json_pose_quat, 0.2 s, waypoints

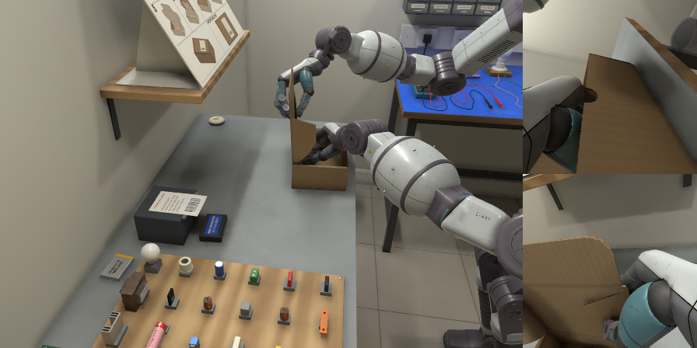R 721 -83 947, -12 70 -71, 99 6 -11, 3, tips 19 49 150, 30 71 153, 6 73 152. L 674 -51 823, 69 -12 -72, -3 98 -19, 17, tips 19 -41 153, 31 -81 156, 6 -75 155. Base. Camera 625 1035 1467, 14 -82 -55, -99 -17 -1
{"right": {"position": [0.721, -0.083, 0.947], "rotation": [0.312, -0.648, -0.658, -0.223], "gripper": 0.003, "thumb": [0.019, 0.049, 0.150], "index": [0.030, 0.071, 0.153], "middle": [0.006, 0.073, 0.152]}, "left": {"position": [0.674, -0.051, 0.823], "rotation": [0.367, -0.050, 0.925, -0.084], "gripper": 0.017, "thumb": [0.019, -0.041, 0.153], "index": [0.031, -0.081, 0.156], "middle": [0.006, -0.075, 0.155]}, "base": [0.000, 0.000, 0.000]}

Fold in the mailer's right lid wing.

{"right": {"position": [0.709, -0.084, 0.942], "rotation": [0.314, -0.646, -0.660, -0.221], "gripper": 0.002, "thumb": [0.019, 0.048, 0.150], "index": [0.030, 0.072, 0.153], "middle": [0.006, 0.074, 0.152]}, "left": {"position": [0.675, -0.051, 0.807], "rotation": [0.358, -0.047, 0.929, -0.082], "gripper": 0.021, "thumb": [0.030, -0.037, 0.154], "index": [0.033, -0.080, 0.156]}}
